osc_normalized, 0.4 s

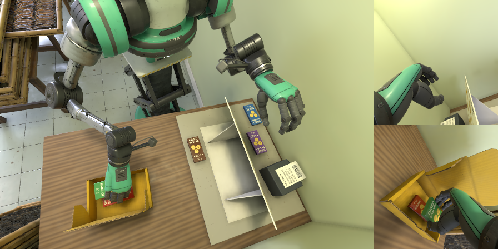R 403 -400 946, -15 -37 -92, 96 -28 -4, 51, tips 15 14 124, 21 80 125, 4 80 125, -13 75 121, -28 76 109. L 540 41 1223, 70 -11 -71, -70 12 -71, 42, tips 14 -19 124, 21 -75 125, 4 -75 125, -12 -76 122, -27 -78 109. Base. Camera 537 -296 1606, -28 32 -91, 55 83 12

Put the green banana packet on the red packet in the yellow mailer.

[0.112, -0.038, -0.323, -0.009, -0.035, 0.047, 0.24, 0.000, 0.000, 0.000, 0.000, 0.000, 0.000, 0.000, 0.000, 0.000, 0.000, 0.000, 0.000, 0.000, 0.000, 0.000, 0.000, 0.000, 0.000, 0.000, 0.000, 0.000, 0.13, 0.000, 0.000, 0.000, 0.000, 0.000, 0.000, 0.000, 0.000, 0.000, 0.000, 0.000, 0.000, 0.000, 0.000, 0.000, 0.000, 0.000, 0.000]
